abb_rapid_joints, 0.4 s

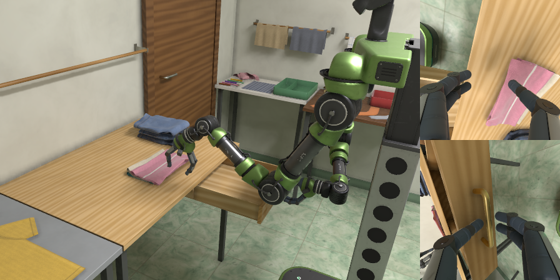R joints -103 -35 109 -88 -103 -74, 269 -87 729, 78 0 -63, -63 -1 -78, 20, tips 0 -20 145, 12 17 145, -12 17 146. L joints -5 20 105 -12 -75 -164, 657 197 891, 20 0 -98, 96 22 19, 64, tips 0 41 146, 12 -40 147, -12 -40 147. Torso joints 531. Base. Camera -54 1363 1631, 40 -82 -41, -89 -46 5
T_ROB_R: MoveAbsJ [-103.1,-34.6,108.7,-87.8,-102.8,-74.3], vmax, fine, tool0;
T_ROB_R: g_MoveTo 20.1;
T_ROB_R: Set_thumb [0.0,-20.0,145.2];
T_ROB_R: Set_index [11.5,17.2,145.4];
T_ROB_R: Set_middle [-11.5,17.2,145.7];
T_ROB_L: MoveAbsJ [-4.7,19.7,105.1,-12.1,-74.8,-163.9], vmax, fine, tool0;
T_ROB_L: g_MoveTo 64.4;
T_ROB_L: Set_thumb [0.0,41.1,145.6];
T_ROB_L: Set_index [11.5,-40.3,146.7];
T_ROB_L: Set_middle [-11.5,-40.4,146.5];
Set_torso [531.5];
Set_base [0.0,0.0,0.0];

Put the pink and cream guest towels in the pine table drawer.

T_ROB_R: MoveAbsJ [-102.6,-36.0,113.8,-84.2,-101.6,-77.1], vmax, fine, tool0;
T_ROB_R: g_MoveTo 34.7;
T_ROB_R: Set_thumb [0.0,-26.5,145.3];
T_ROB_R: Set_index [11.5,25.3,146.7];
T_ROB_R: Set_middle [-11.5,25.4,146.9];
T_ROB_L: g_MoveTo 64.9;
T_ROB_L: Set_thumb [0.0,41.7,145.6];
T_ROB_L: Set_index [11.5,-40.8,146.7];
T_ROB_L: Set_middle [-11.5,-40.9,146.5];
Set_base [0.1,0.0,0.0];
